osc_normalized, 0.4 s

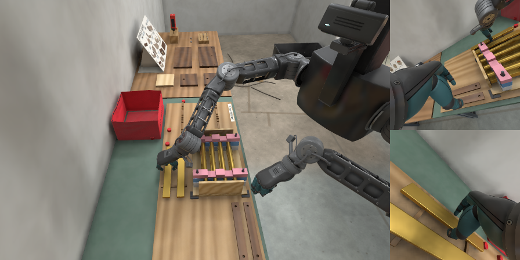R 724 -244 818, -9 -16 -98, 87 -49 0, 25, tips 15 19 124, 15 75 126, 7 44 74, -10 40 66. L 515 116 967, 0 0 -100, -97 26 0, 26, tips 15 -18 124, 15 -76 125, 6 -43 74, -10 -40 66. Base. Camera 937 372 1698, -36 -61 -70, -86 52 -1

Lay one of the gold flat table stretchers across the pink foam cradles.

[-0.001, 0.000, -0.037, 0.000, 0.000, 0.000, 0.51, -0.001, 0.023, 0.000, 0.000, -0.022, 0.000, 0.000, 0.000, 0.000, 0.000, 0.000, 0.000, 0.000, 0.000, 0.000, 0.000, 0.000, 0.000, 0.45, 0.000, 0.000, 0.000, 0.000, 0.000, 0.000, 0.000, 0.000, 0.000, 0.000, 0.000, 0.000, 0.000, 0.000, 0.000]
